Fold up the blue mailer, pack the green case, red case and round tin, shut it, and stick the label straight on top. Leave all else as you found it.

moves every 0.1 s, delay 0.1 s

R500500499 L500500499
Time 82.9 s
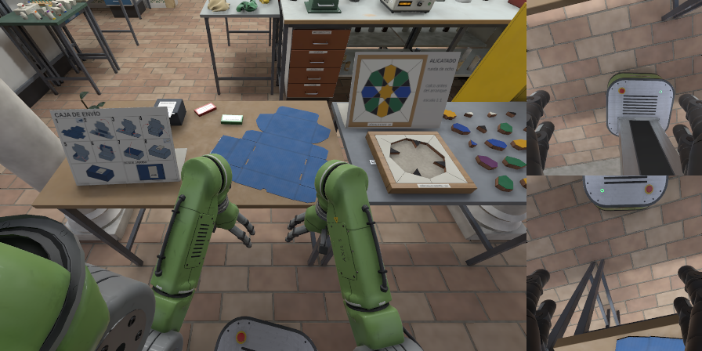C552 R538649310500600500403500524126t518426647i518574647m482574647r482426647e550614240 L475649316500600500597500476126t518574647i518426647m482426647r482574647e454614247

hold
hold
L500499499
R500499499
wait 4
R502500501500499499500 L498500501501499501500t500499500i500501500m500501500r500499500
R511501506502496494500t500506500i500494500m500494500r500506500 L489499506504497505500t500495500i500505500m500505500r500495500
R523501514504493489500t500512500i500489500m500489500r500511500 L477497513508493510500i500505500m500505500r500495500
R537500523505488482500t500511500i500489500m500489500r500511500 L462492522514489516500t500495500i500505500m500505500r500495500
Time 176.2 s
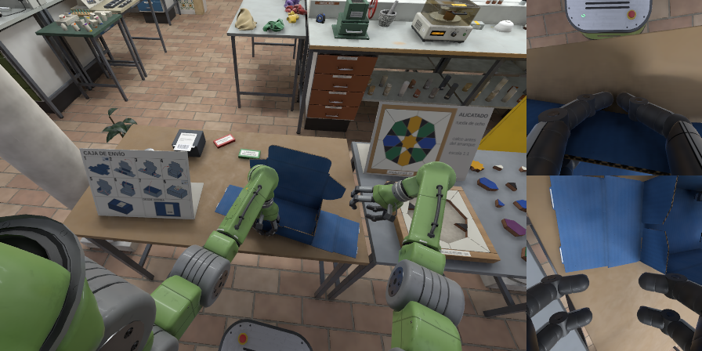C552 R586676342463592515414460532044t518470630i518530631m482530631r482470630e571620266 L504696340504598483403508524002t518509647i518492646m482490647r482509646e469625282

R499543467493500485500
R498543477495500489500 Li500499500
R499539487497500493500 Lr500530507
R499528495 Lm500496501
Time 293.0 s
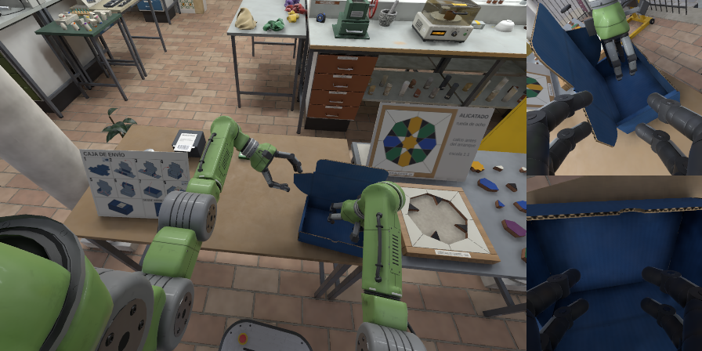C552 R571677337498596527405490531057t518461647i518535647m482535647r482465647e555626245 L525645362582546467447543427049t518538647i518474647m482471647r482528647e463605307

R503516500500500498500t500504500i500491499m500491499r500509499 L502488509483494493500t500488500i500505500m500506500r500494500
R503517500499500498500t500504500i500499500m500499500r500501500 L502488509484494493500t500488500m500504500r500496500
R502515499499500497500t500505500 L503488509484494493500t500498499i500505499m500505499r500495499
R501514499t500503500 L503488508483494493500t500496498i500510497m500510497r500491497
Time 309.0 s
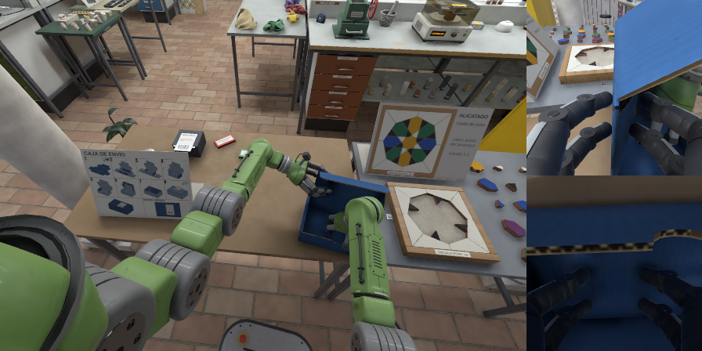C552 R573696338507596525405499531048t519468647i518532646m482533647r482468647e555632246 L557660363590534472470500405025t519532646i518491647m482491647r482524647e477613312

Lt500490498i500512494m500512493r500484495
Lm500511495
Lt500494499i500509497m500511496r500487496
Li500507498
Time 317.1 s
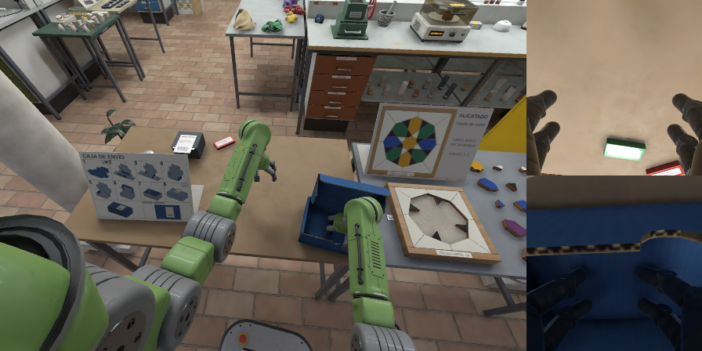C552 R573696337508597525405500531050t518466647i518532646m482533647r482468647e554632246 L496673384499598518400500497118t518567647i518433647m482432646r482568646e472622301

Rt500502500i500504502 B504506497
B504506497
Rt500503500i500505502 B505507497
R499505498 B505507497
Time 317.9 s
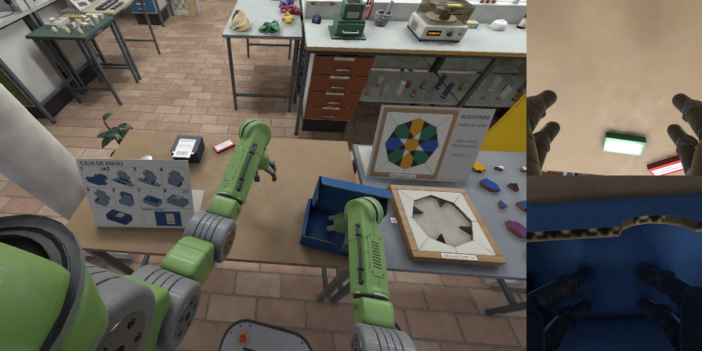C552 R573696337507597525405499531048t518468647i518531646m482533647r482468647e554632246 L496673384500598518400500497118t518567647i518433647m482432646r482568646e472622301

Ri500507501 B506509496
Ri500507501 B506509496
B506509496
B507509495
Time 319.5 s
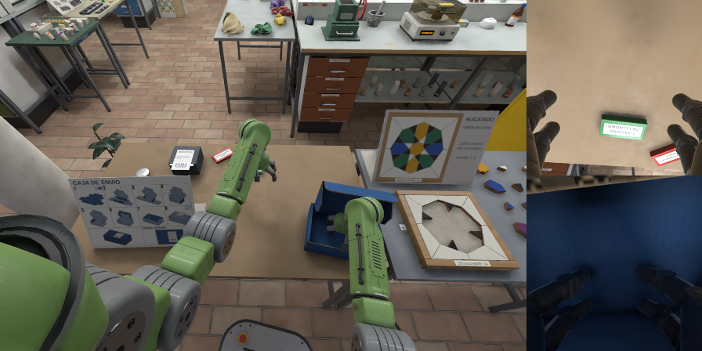C552 R573696337507597525405499531048t518468647i518532647m482533647r482468647e554632246 L496673384500598518400500497118t518567647i518433647m482432646r482568646e472622301

Ri500506501 B505506497
Ri500506501 B505506497
Rt501500500 B504506497
B503505498
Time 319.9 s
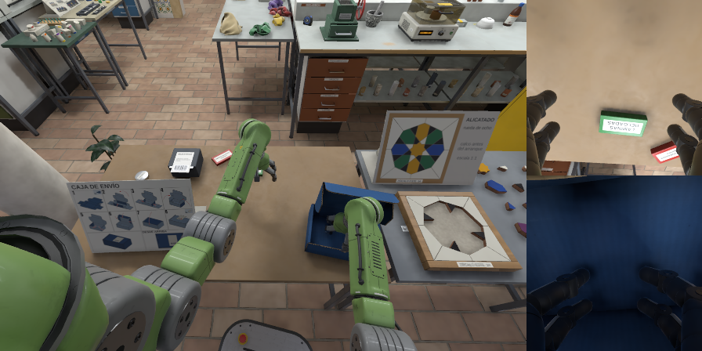C552 R573696337507597525405499531049t519468647i518533647m482533647r482468647e554632246 L496673384500598518400500497118t518567647i518433647m482432646r482568646e472622301

Rt500499500 B503504498
B503504498
Rt499500500 B502504498
B502503499
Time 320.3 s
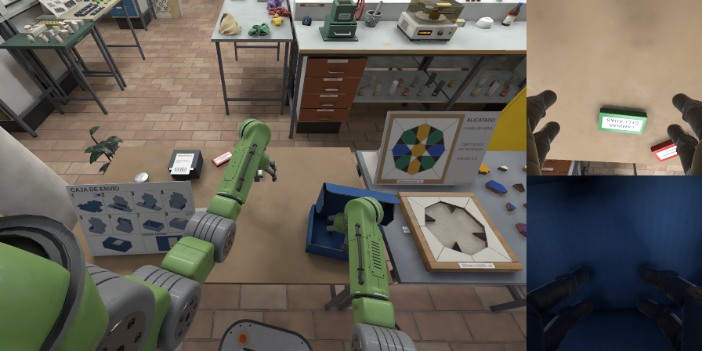C552 R573696337507597525405499531050t519467646i518533646m482533647r482468647e554632246 L496673384500598518400500497118t518567647i518433647m482432646r482568646e472622301

Rt500501500 B502502499
Ri500505502
B500501499
hold
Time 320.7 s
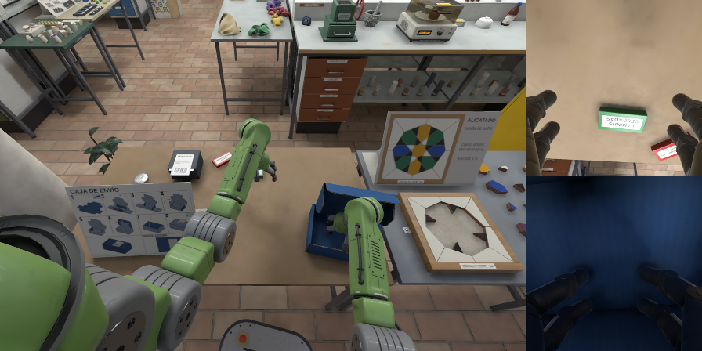C552 R573696337507597525405499531050t519467646i518533647m482533647r482468647e554632246 L496673384500598517400500497118t518567647i518433647m482432646r482568646e472622301

B501501500
Ri500504501 B501502500
B502503499
Ri500504501 B503504498
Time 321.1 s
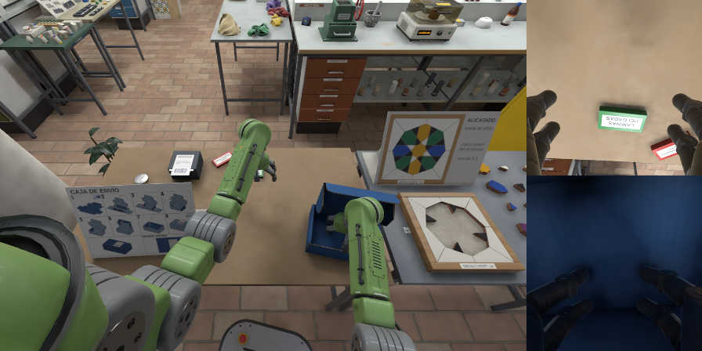C552 R573696337507597525405499531050t519467646i518533647m482533647r482468647e554632246 L496673384499598518400500497118t518567647i518433647m482432646r482568646e471622301

Rt500502501 B504504498
B504505497
B504506497
B505507497
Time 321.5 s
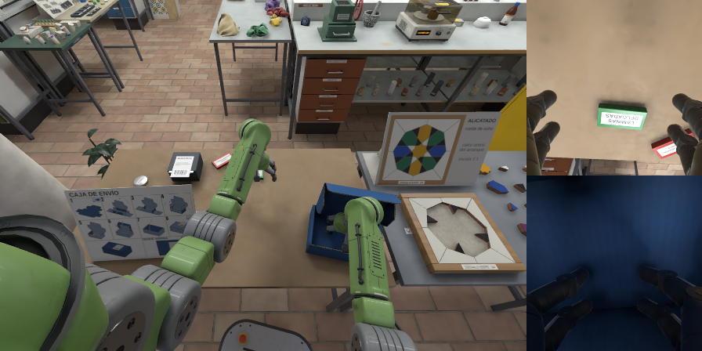C552 R573696337507597525405500531050t519467647i518533647m482533647r482468647e554632246 L496673384499598518400500497118t518567647i518433647m482432646r482568646e472622301

B505508497
B506509496
B506509496
Rt499502499 B506508496
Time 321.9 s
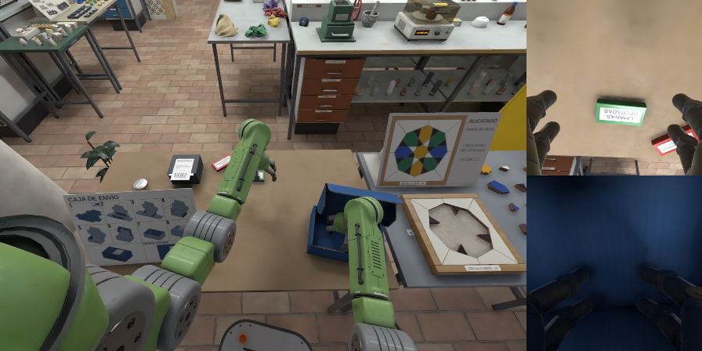C552 R573696337508597525405500531050t519467647i518533647m482533647r482468647e554632246 L496673384500598518400500497118t518567647i518433647m482432646r482568646e472622301

B506508496
B507509495
Rt500502500 B507509495
B506508496
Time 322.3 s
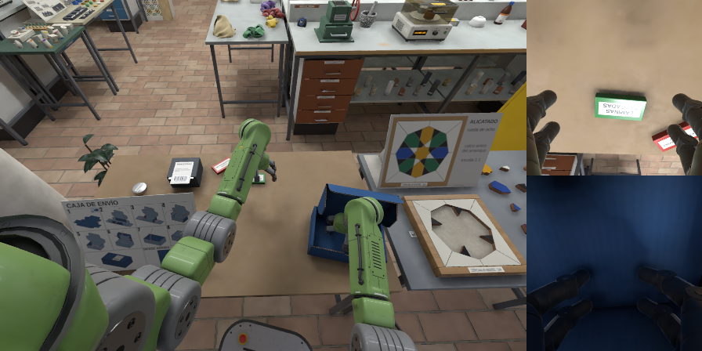C552 R573696337507597525405499531048t518468646i518531646m482533647r482468647e554632246 L496673384499598518400500497118t518567647i518433647m482432646r482568646e472622301

Rt501501500i500506502 B505508497
B505508497
Ri500507502 B505507497
B504506497
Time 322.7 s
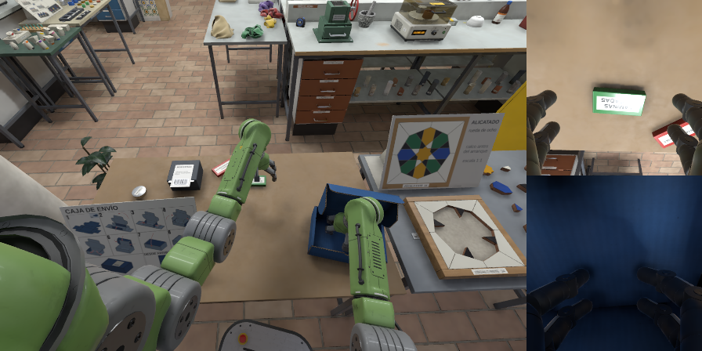C552 R573696337507597525405499531047t518468646i518531646m482533647r482468647e555632246 L496673384500598518400500497118t518567647i518433647m482432646r482568646e472622301

B503505497
Ri500508501 B503504498
hold
B501501499
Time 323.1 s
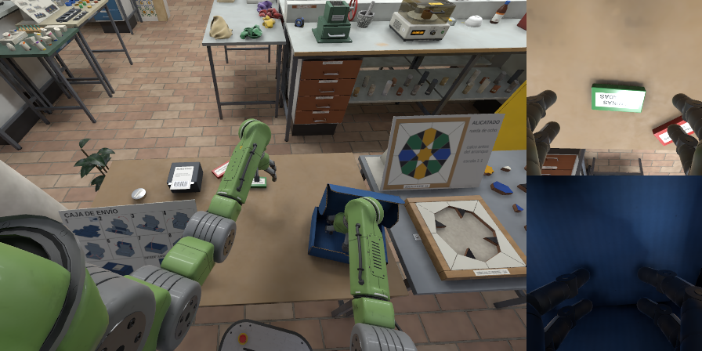C552 R573696337507597525405499531048t519468646i518533646m482533647r482468647e555632246 L496673384500598518400500497118t518567647i518433647m482432646r482568646e472622301

hold
Rt500500501i500507502 B501501499
Ri500506502 B501502499
Rt500499501 B502503499
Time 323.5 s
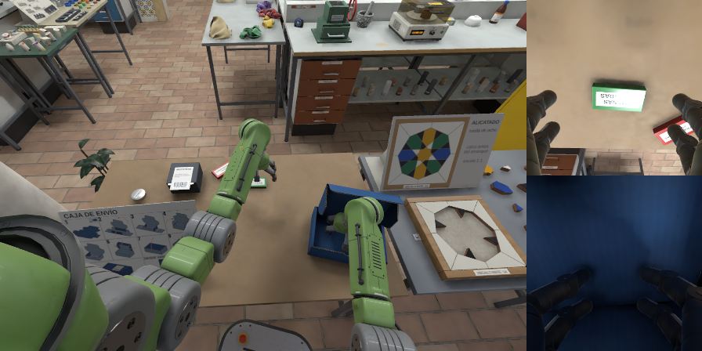C552 R573696337507597525405499531048t519469647i518534647m482533647r482468647e554632246 L496673384499598518400500497118t518567647i518433647m482432646r482568646e471622301

B503505498
Rt500499500 B504506497
Rt500499500 B505507497
Ri500505501 B506507497
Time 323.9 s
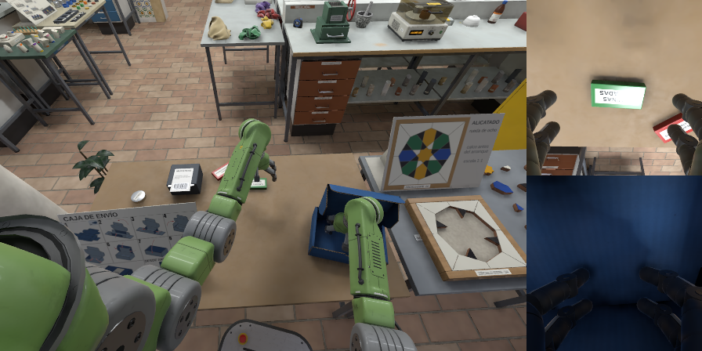C552 R573696337507597525405499531050t519467647i518534647m482533647r482468647e555632246 L496673384500598518400500497118t518567647i518433647m482432646r482568646e472622301

B506508496
B506508496
B506509496
B506508496
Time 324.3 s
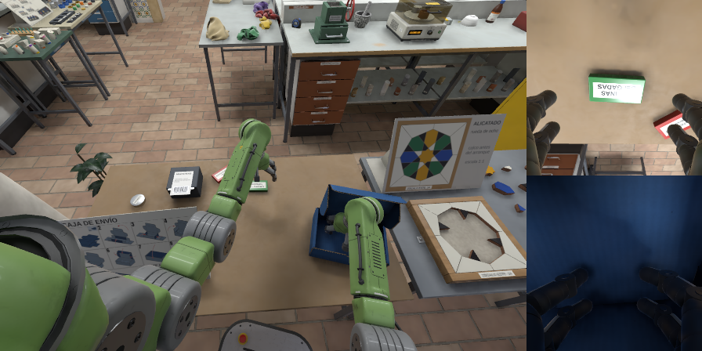C552 R573696337507597525405499531051t519466647i518533647m482533647r482468647e554632246 L496673384499598518400500497118t518567647i518433647m482432646r482568646e472622301

Rt500501500i500505501 B506508496
Ri500504501 B505508496
Rt500502500 B505508497
B504506497
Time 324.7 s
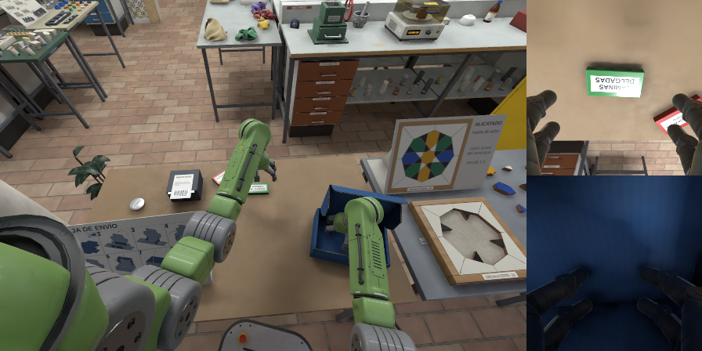C552 R573696337507597525405499531051t519466647i518533647m482533647r482468647e555632246 L496673384500598517400500497118t518567647i518433647m482432646r482568646e472622300

B504505498
B503504498
Rt500502500
B501501499
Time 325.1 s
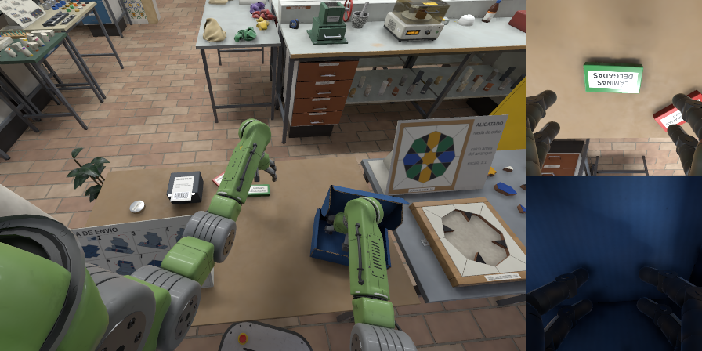C552 R573696337507597525405499531050t519467647i518533647m482533647r482468647e555632246 L496673384500598517400500497118t518567647i518433647m482432646r482568646e472622301

hold
hold
Ri500504501
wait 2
R491500500 L500511500499500500500
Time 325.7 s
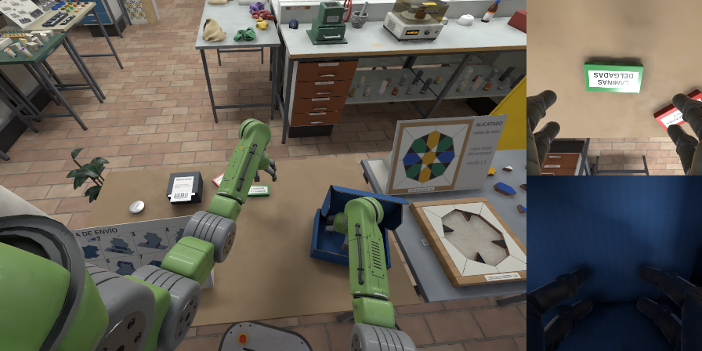C552 R573696337507597525405499531050t519467647i518533647m482533647r482468647e554632246 L496673384500598518400500497118t518567647i518433647m482432646r482568646e472622301

R481500501501500500500t499502500i500503501 L501521500498501500500
R472500501502500499500 L501527500
R466500500t500499500 L501526500499500500500
R463500500502500500500 L500529499499500500500
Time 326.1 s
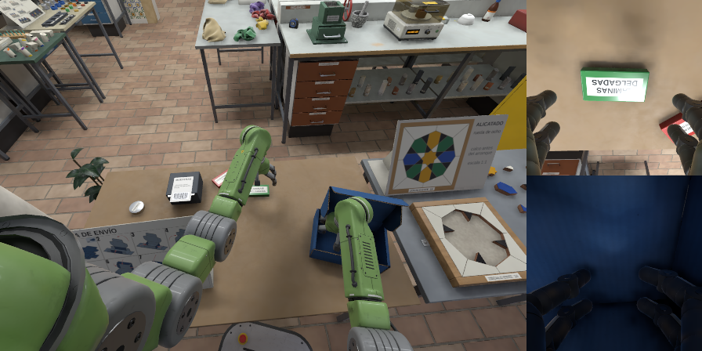C552 R563695337508596526405500531049t518469647i518534647m482533647r482468647e552632244 L496683384499599514400500498118t518567647i518433647m482432646r482568646e472623301

R463500500502500500500 L500528499
R463500500502500499500 L500525499
R463500501502500499500i500501500 L500519499
R463500501502500500500 L500514499
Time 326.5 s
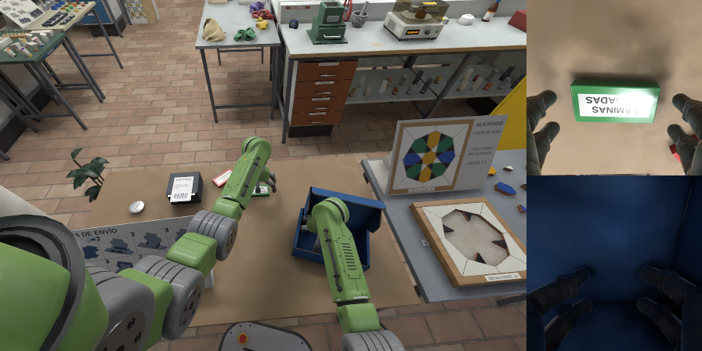C552 R547695338509595529405500531051t518468647i518535647m482533647r482468647e550632244 L496694384499599514400500498118t518567647i518433647m482432646r482568646e472625302

R465500501502500500500i500499500 L500510499
R470500501 L500505499
R476500500501500500500
R486500499
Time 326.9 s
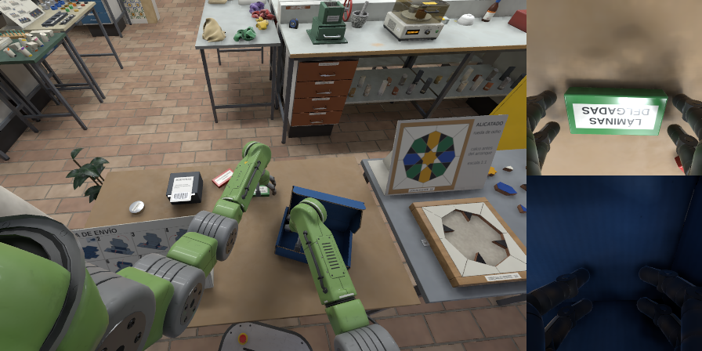C552 R535695339509595530405499531049t518468647i518533647m482533647r482468647e547632245 L497697384499599514400500498118t518567647i518433647m482432646r482568646e472625302

hold
hold
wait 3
Ri500500499 L499499499
Rt500499500
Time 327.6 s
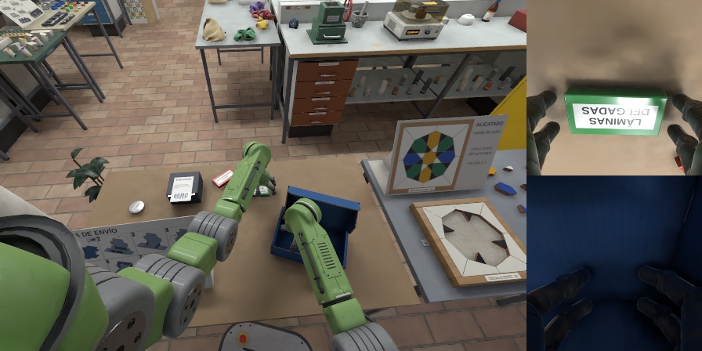C552 R534695339509595531405499531049t518468647i518533647m482533647r482468647e547632245 L497697384499599514400500498118t518567647i518433647m482432646r482568646e472625302

hold
hold
Lt500495500i500505500m500507501r500494500
Lt500489500i500510500m500512501r500488500
Ri500501501 Lt500489500i500511500m500513500r500488500
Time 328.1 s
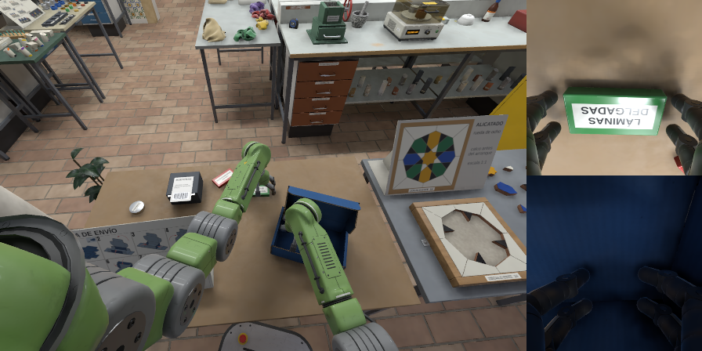C552 R534695339509595530405499531048t518468647i518532646m482533647r482468647e547632245 L496697384499599514400500498108t518562647i518438647m482438647r482562647e472625302

Lt500492500i500511500m500511500r500488500
Lt500495500i500510500m500503500r500495500
Lt500501501i500507501m500508501r500491501
Lt500494502i500516501m500519501r500481501
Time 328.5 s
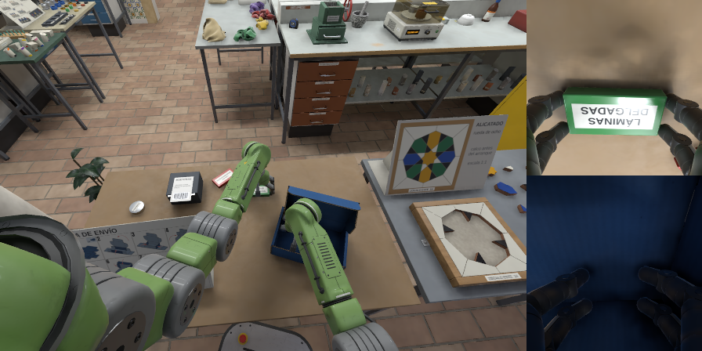C552 R534695339509595531405499531049t518467647i518533647m482533647r482468647e547632245 L496697384499599514400500498097t518558647i518445647m482444647r482556646e472625302

Lt500487502i500525500m500527500r500472500
Li500523500m500525500
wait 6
Re500506500 Le500498501
Ri500501500
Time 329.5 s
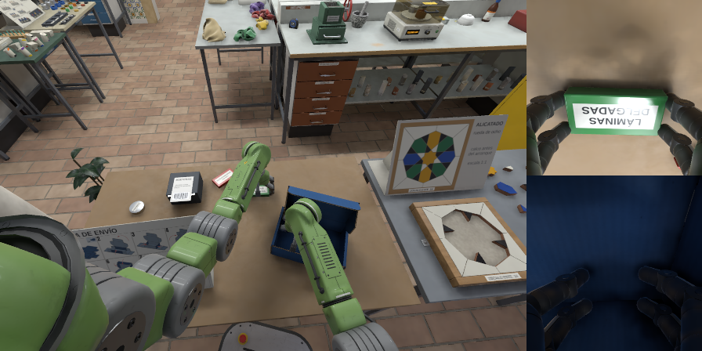C552 R534695339509595531405499531050t518467647i518533647m482533647r482468647e547633245 L496697384499599514400500498095t518557648i518446647m482446647r482556646e472625302

R502496496500500501500t500505500i500495500m500495500r500505500e501505498 L500495499
R506486487498499503500 L500486499
R512475477495499507500t500505500i500495500m500495500r500505500 L500473498
R517466469493499513500t500505500i500494500m500495500r500505500 L499460496500501500500
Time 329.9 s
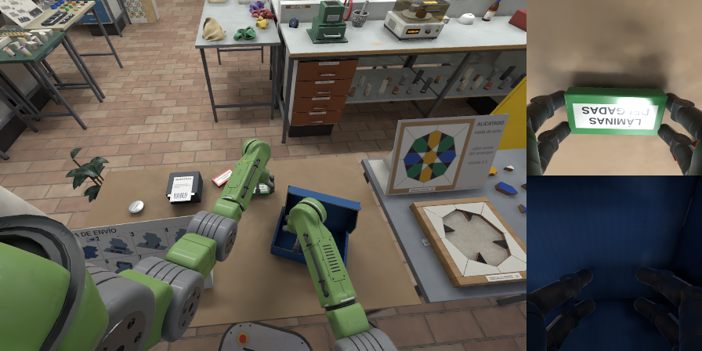C552 R535691335506596529405496530042t518471647i518529647m482529647r482471647e548633242 L496693383499599514400500498095t518557648i518446647m482446647r482556646e472624301

R522463465492498519500t500505500i500494500m500495500r500505500 L499454489499503500500
R526464465492497525500t500505500i500494500m500495500r500505500 L497457478499507500500
R531467467493496529500t500505500i500494500m500495500r500505500 L495464465499511500500e493508475
R538473471494494530500t500505500i500494500m500495500r500505500 L493473453499514500500
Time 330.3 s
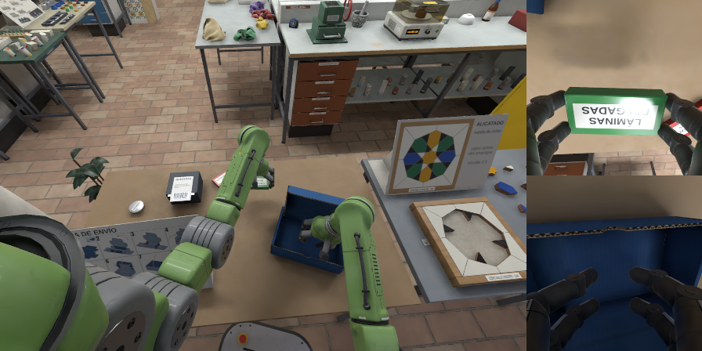C552 R545675320470594518410466528027t518478647i518522647m482523647r482478647e552627233 L495674375501599514400500507095t518557648i518446647m482446647r482556646e470625294

R545480474495493530500t500505500i500494500m500495500r500505500 L493479445499516500500
R552488478497494527500t500505500i500494500m500495500r500505500 L494485441498515501500
R556494482499496522500t500505500i500494500m500495500r500505500 L498489440497512501500
R558498487501498515500t500505500i500494500m500495500r500505500 L503494439496507501500
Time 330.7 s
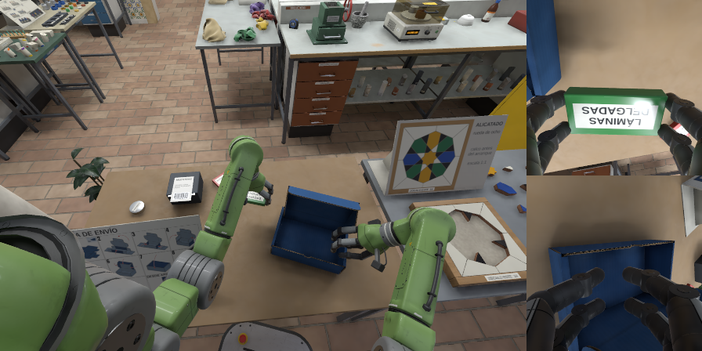C552 R562670311438578512425438524016t518484647i518516647m482517647r482483647e557622238 L493667355504599514403500526095t518557648i518446647m482446647r482556646e466629280

R555499491502500509500t500505500i500495500m500495500r500505500 L510497442496503501500
R547500494503501504500t500504500m500495500r500505500e529486516 L519499448496501501500e495499480
R534500496503502501500t500503499i500494498m500495498r500505498e521489510 L530501456
R517500499t500514493i500478489m500479490r500521490 L541504466
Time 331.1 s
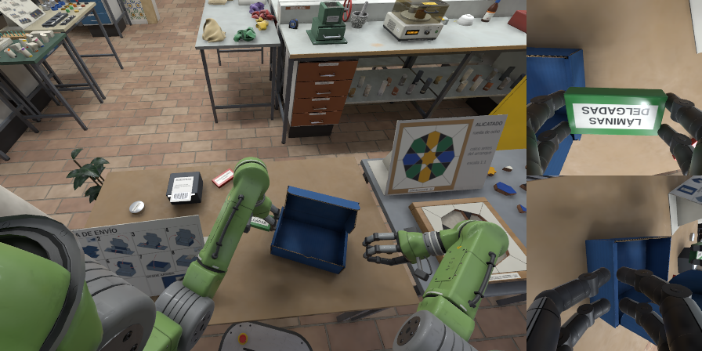C552 R584670308429569515434427521003t518490646i518509647m482511646r482489646e571616247 L500666330503599510405499530095t518557648i518446647m482446647r482556646e461631262

Rt500501499i500497499m500498499r500502499 L550505474
Rt500504499i500495498m500495499r500505499 L555508481500500499500
R499499499t500501500i500499500m500500501r500500501 L553511486
Ri500499500m500499500r500501500 L545513490501501499500
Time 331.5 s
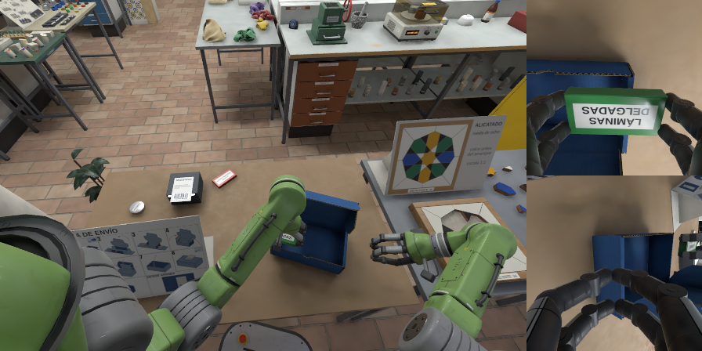C552 R585670308429569515434428521000t518492645i518505645m482507645r482493645e572616248 L519669322502599511405499530095t518557648i518446647m482446647r482556646e465630263

Rt500498501i500504501m500503501r500497501 L533512494
Ri500504501m500502501 L517506497501500498500
R499499499t500499501r500498501
hold
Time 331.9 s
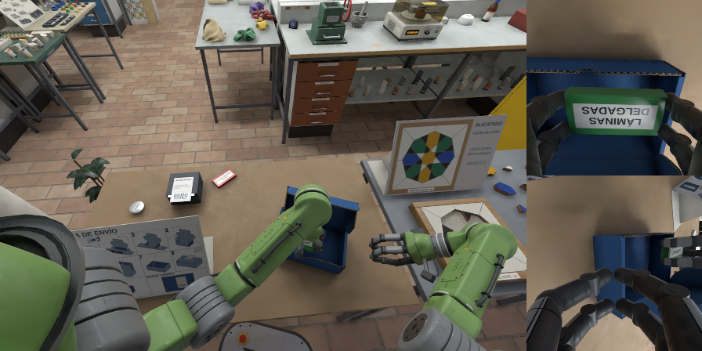C552 R585670308429569515434428521002t518491646i518509646m482509646r482491646e572616247 L530673320503599512405500530095t518557648i518446647m482446647r482556646e470631265

L498500499
hold
hold
L499500500
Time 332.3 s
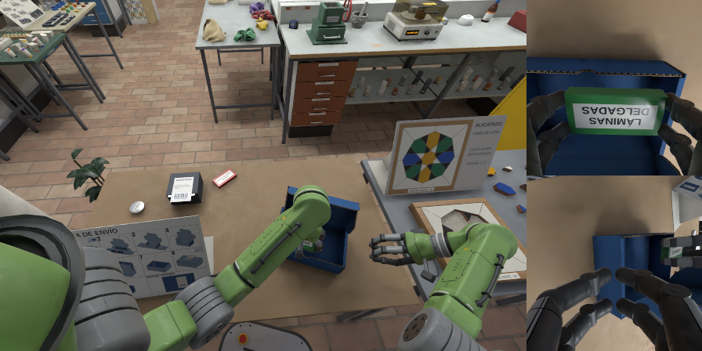C552 R585670308430569515434428521002t518491647i518509646m482509646r482490646e572616247 L531673320504599512405500530095t518557648i518446647m482446647r482556646e471631265

hold
hold
L498499499
hold
L499500499
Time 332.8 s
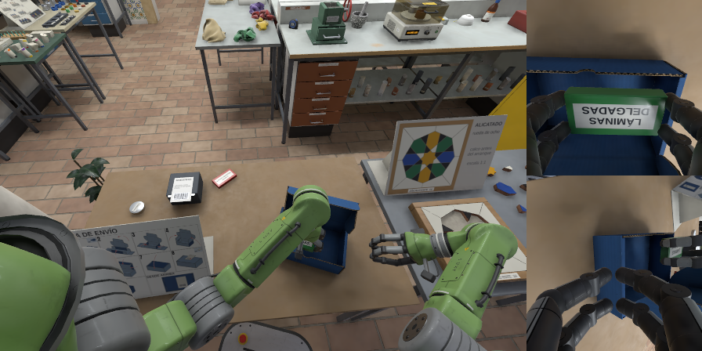C552 R585670308429569515434428521002t518491647i518509646m482509646r482490646e572616247 L530673320504599512405500530095t518557648i518446647m482446647r482556646e470631265

L502510502
L506523504501500500500
L506535504
L503540502501500499500
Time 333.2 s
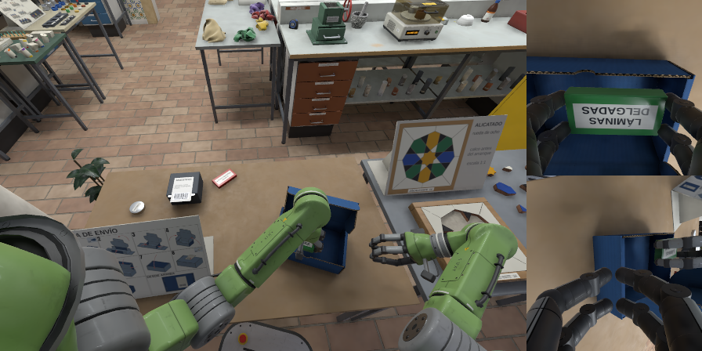C552 R585670308430569515434428521002t518491647i518509646m482509646r482490646e572616248 L532678321504599512405500530095t518557648i518446647m482446647r482556646e471632266

L500537500
L499530499
L500520499
L499513499t500489501r500471500
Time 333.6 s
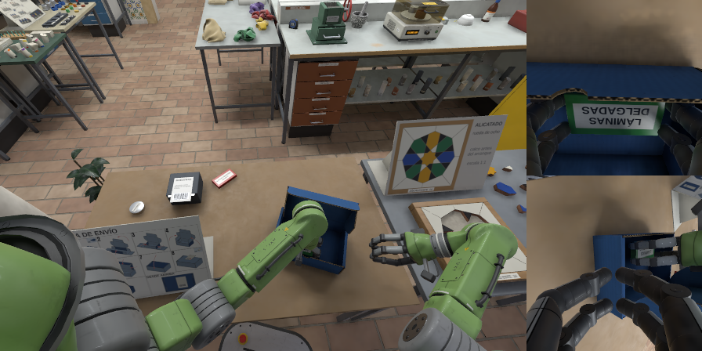C552 R585670308430569515434428521002t518491647i518509646m482509646r482490646e572616247 L533694322504599512405500530095t518557648i518446647m482446647r482556646e471637265

L499506499
hold
hold
L499500499t500491501i500519500m500521500r500475500
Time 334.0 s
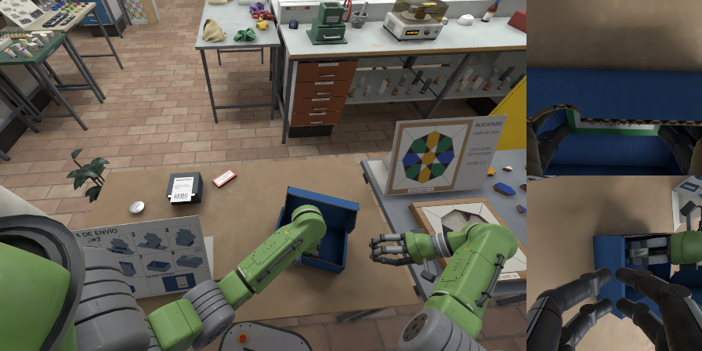C552 R585670308429569515434428521002t518491647i518509646m482509646r482490646e572616248 L533697322504599513405500530095t518557648i518446647m482446647r482556647e470637265

L499498499t500496501i500508501m500509501r500490501
L499492499t500501500i500499500m500499500r500501500
L499483500t500501500i500499500r500501500
L498468500t500501500i500498500m500498500r500501500
L495457499t500502500i500498500m500498500r500502500
